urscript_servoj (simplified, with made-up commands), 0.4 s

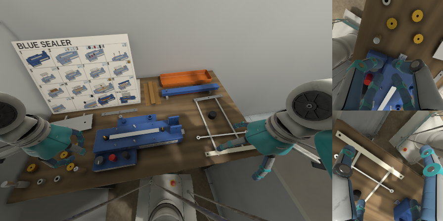R joints -15 1 -15 121 -3 -107 -81, 243 -232 122, 0 -1 -100, 0 100 -1, 126, tips 0 -73 123, 72 0 123, 0 72 123, -72 0 123. L joints -14 15 -16 120 11 -103 -85, 239 274 108, -1 1 -100, 22 98 0, 24, tips 0 19 123, 19 0 123, 0 -19 123, -19 0 123. Torso joints 650. Base. Head 0 55. Camera 147 0 453, 57 0 -82, 0 -100 0
right: servoj([-0.2690, 0.0101, -0.2594, 2.1186, -0.0587, -1.8679, -1.4140])
right: rq_move(0)
right: set_thumb([0.000, -0.073, 0.123])
right: set_index([0.072, 0.000, 0.123])
right: set_middle([0.000, 0.072, 0.123])
right: set_ring([-0.072, 0.000, 0.123])
left: servoj([-0.2506, 0.2585, -0.2766, 2.1018, 0.1841, -1.7981, -1.4915])
left: rq_move(206)
left: set_thumb([0.000, 0.019, 0.123])
left: set_index([0.019, 0.000, 0.123])
left: set_middle([0.000, -0.019, 0.123])
left: set_ring([-0.019, 0.000, 0.123])
set_torso([0.650])
set_base([0.000, 0.000, 0.0000])
set_head([-0.0012, 0.9599])

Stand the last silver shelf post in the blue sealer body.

left: servoj([-0.3921, 0.2896, -0.2557, 2.1037, 0.1851, -1.6650, -1.4915])
left: rq_move(205)
left: set_thumb([0.000, 0.019, 0.124])
left: set_index([0.019, 0.000, 0.124])
left: set_middle([0.000, -0.019, 0.124])
set_base([0.000, 0.000, -0.0002])
